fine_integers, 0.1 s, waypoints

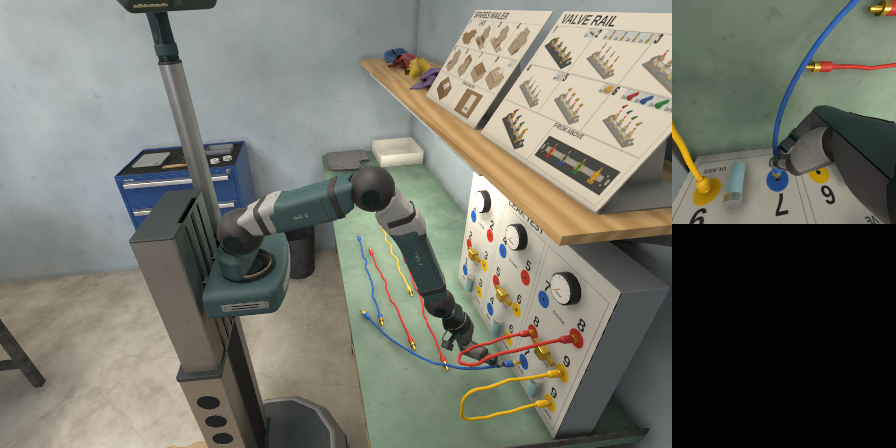R 684 -168 78, 78 -53 -33, -4 48 -87, 0, tips 16 37 125, 17 54 126, 7 45 63. Base. Camera 264 -769 909, 3 86 -52, 100 -7 -6
68371,-16845,7795,-6098,20035,-11568,0,1565,3713,12535,1675,5433,12638,666,4489,6254,0,0,0

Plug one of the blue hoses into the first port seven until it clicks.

69032,-16804,7788,-6101,20038,-11585,0,1722,5894,11706,2004,3195,11752,667,4501,6252,12,0,6
